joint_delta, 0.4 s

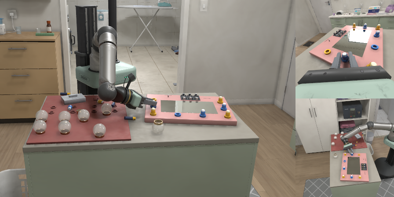R joints 26 69 -8 54 69 97 51, 678 -135 50, 17 92 -35, 98 -18 0, 24. Torso joints 502. Base. Camera 1679 -988 563, -72 60 -35, 63 78 3

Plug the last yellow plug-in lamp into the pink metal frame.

R501486501510498500499500 B500500500
